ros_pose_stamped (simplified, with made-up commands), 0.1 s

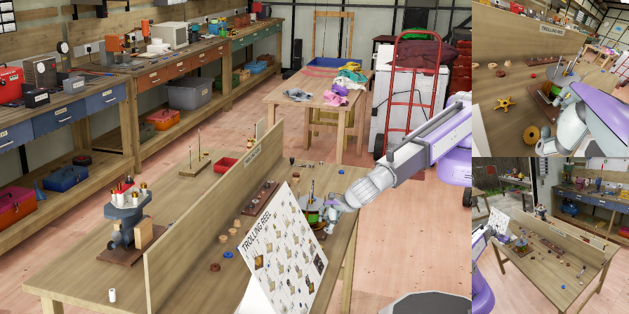R 489 461 69, 31 18 -93, 50 -86 0, 23, tips 16 19 106, 16 77 105, 6 37 87, -9 31 78, -18 32 70. Base. Camera 218 1976 907, 33 -87 -36, -93 -36 0
pose: {position: {x: 0.4888, y: 0.4611, z: 0.0691}, orientation: {x: -0.949, y: -0.257, z: -0.177, w: 0.046}}
gripper: {position: 0.0233}
thumb: {thumb_x: 0.0163, thumb_y: 0.0186, thumb_z: 0.1059}
index: {index_x: 0.0163, index_y: 0.0774, index_z: 0.1053}
middle: {middle_x: 0.0061, middle_y: 0.0365, middle_z: 0.0869}
ring: {ring_x: -0.0088, ring_y: 0.0315, ring_z: 0.0785}
little: {little_x: -0.0182, little_y: 0.0324, little_z: 0.0701}
base: {forward: 0.0000, left: 0.0000, turn_left: 0.000}

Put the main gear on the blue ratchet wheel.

pose: {position: {x: 0.4814, y: 0.4784, z: 0.0391}, orientation: {x: -0.949, y: -0.258, z: -0.175, w: 0.049}}
gripper: {position: 0.0234}
thumb: {thumb_x: 0.0162, thumb_y: 0.0183, thumb_z: 0.1058}
index: {index_x: 0.0161, index_y: 0.0775, index_z: 0.1053}
middle: {middle_x: 0.0062, middle_y: 0.0360, middle_z: 0.0862}
ring: {ring_x: -0.0088, ring_y: 0.0313, ring_z: 0.0780}
little: {little_x: -0.0177, little_y: 0.0321, little_z: 0.0703}
base: {forward: 0.0000, left: -0.0001, turn_left: 0.000}
